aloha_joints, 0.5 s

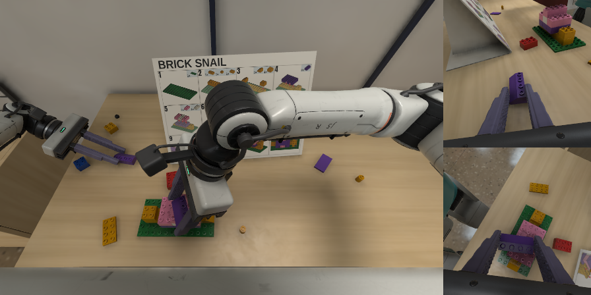R joints 76 16 -82 121 -97 75 -6, 262 88 132, -14 40 -91, 95 32 -1, 62. L joints 57 45 -70 31 -47 99 -121, 472 325 19, -15 -84 -51, -99 16 1, 31. Torso joints 323. Base. Head 0 54. Camera 143 0 522, 58 0 -81, 0 -100 0
[0.993, 0.785, -1.218, 0.547, -0.825, 1.731, -2.118, 0.24, 1.325, 0.280, -1.431, 2.106, -1.689, 1.317, -0.107, 0.49, 0.323, 0.000, 0.000, 0.000, 0.000, 0.949]

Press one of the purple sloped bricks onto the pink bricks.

[0.997, 0.819, -1.212, 0.612, -0.819, 1.721, -2.082, 0.37, 1.318, 0.155, -1.471, 2.033, -1.880, 1.311, 0.256, 0.41, 0.323, 0.000, 0.000, 0.000, 0.000, 0.949]
